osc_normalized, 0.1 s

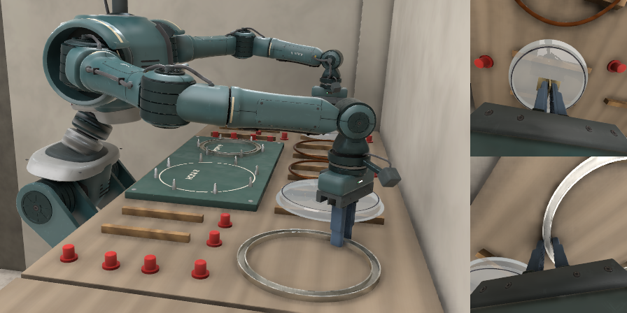R 589 -361 12, 0 0 -100, -50 -86 0, 17. L 541 437 46, 0 0 -100, -100 0 0, 7. Base. Camera 556 -1172 372, -19 94 -27, 98 20 3

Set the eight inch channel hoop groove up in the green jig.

[0.000, 0.000, 0.000, 0.000, 0.000, 0.000, 1.00, 0.000, 0.000, 0.000, 0.000, 0.000, 0.000, 1.00, 0.000, 0.000, 0.000]
